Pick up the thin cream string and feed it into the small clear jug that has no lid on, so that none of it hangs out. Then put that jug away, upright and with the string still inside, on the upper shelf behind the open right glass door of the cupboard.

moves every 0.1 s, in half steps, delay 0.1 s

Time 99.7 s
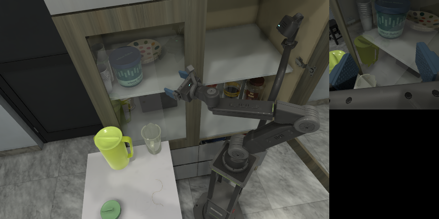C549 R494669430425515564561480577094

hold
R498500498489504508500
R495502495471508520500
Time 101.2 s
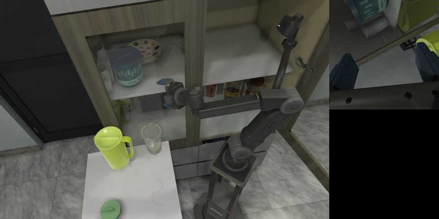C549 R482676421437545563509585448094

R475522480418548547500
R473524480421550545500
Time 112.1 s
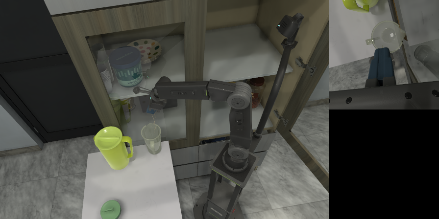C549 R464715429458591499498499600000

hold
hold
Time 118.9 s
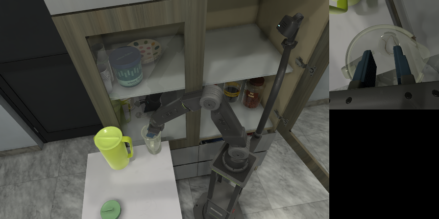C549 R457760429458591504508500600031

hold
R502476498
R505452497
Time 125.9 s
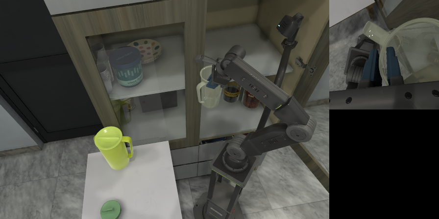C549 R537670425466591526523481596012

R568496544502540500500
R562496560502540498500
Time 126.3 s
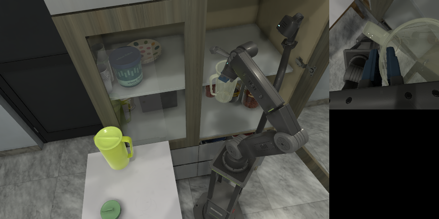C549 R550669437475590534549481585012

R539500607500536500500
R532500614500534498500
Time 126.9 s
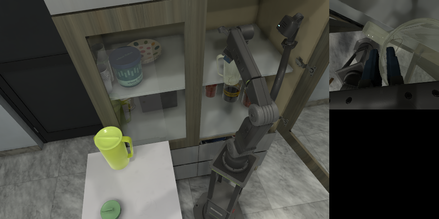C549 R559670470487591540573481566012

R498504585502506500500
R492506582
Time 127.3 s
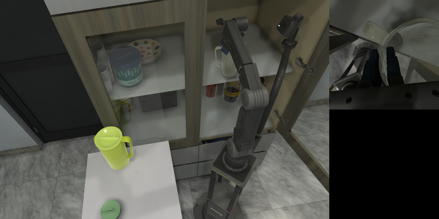C549 R558671488488591541575481564012

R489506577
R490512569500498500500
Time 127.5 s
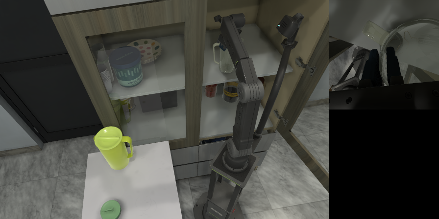C549 R557672496488591541575481564012

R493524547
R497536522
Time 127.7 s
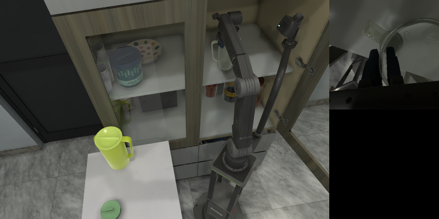C549 R557674501488591540574482564012

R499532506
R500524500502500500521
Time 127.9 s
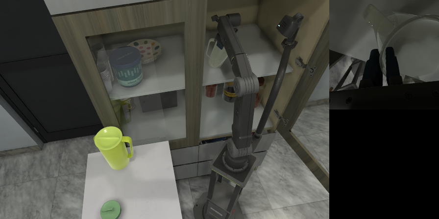C549 R556678502488591540574481564009

R500514500
R500512500
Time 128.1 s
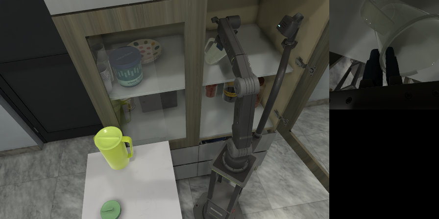C549 R556678502488590542574481564011

hold
hold
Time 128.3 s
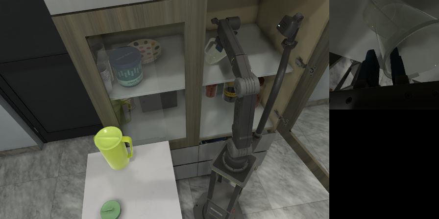C549 R556680502488590541574481564030

hold
hold
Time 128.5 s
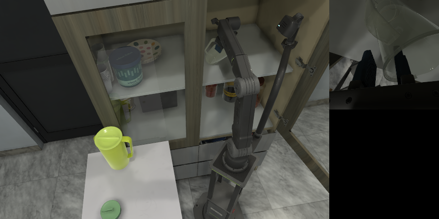C549 R556680502488590541574481564031

hold
hold
R488496510500496500500
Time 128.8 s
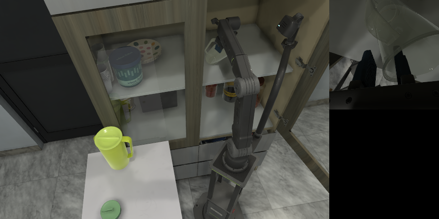C549 R556679502488590541574481564031

R477494521500492500500
R470494526500490500500
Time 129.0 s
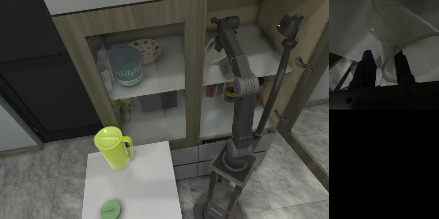C549 R554679504487590541572481566031

R470496526502490502500
R470496526502490502500
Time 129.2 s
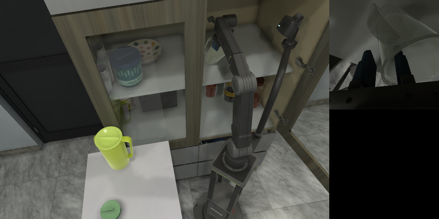C549 R551678507485590540570481569031

R470498528502490502500
R470500528502490502500
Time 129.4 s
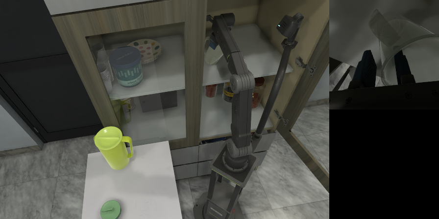C549 R548678510483590540568481571031

R470500528502490502500
R470502526502488500500
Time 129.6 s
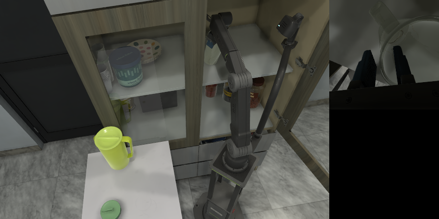C549 R545678513481590540565481574031

R472504526502488500500
R474504524502490502500
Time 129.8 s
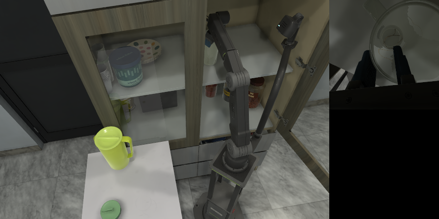C549 R542678516479589540562481576031

R479504521502492502500
R486502512
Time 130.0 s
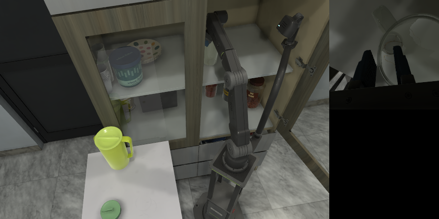C549 R539679518477589539560481578031

R495500503500496500500
R500500500500498500500
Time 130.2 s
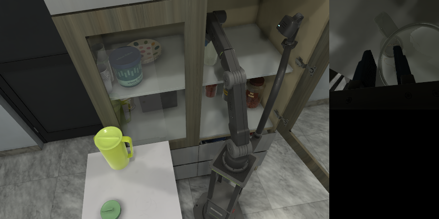C549 R539679518476589539559481579031

hold
hold
R498476498
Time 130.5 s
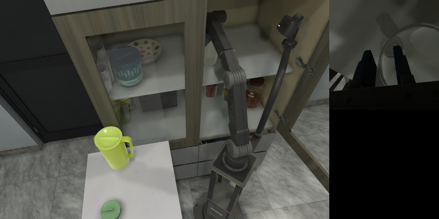C549 R539679518476589539558481579031

R499450496
R503428482
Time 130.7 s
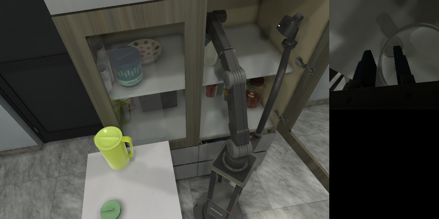C549 R539675518476589539558481579031

R511424465500500500504
R527444439
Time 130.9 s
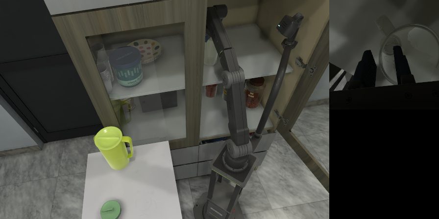C549 R539668516476589539558481579031

R540476419500502500514
R549492404498508502500
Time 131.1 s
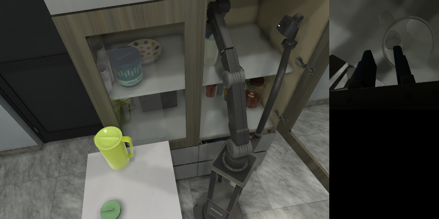C549 R542663509476589540559481579031

R553496401493516503529
R553496403491526505500
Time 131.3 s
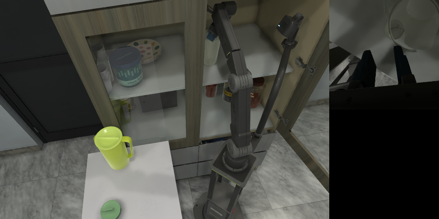C549 R547662499477589540562482577041

R550496406489532506529
R550496408487536508500
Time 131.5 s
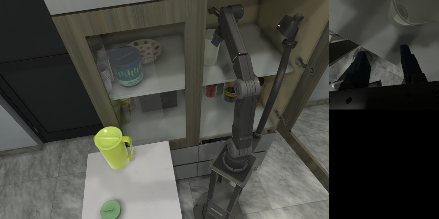C549 R553662488479590539570486570059

R548496410485536508524
R545496414487536506500
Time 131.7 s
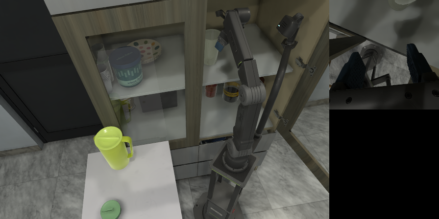C549 R558662479481591537579491561077

R543496417487534506512
R536498435489528504500
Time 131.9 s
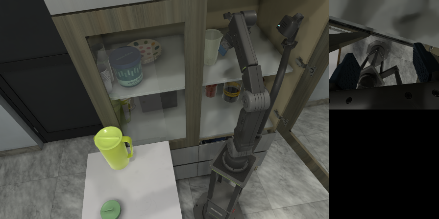C549 R562661470484592536586496551092

R525498453492520503500
R514500474496510501500
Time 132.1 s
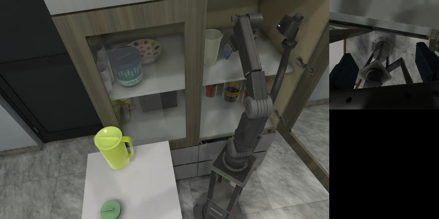C549 R566661463485593534591499542094

hold
hold
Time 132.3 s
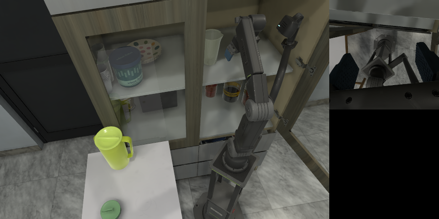C549 R567661461486593533592500540094

hold
hold
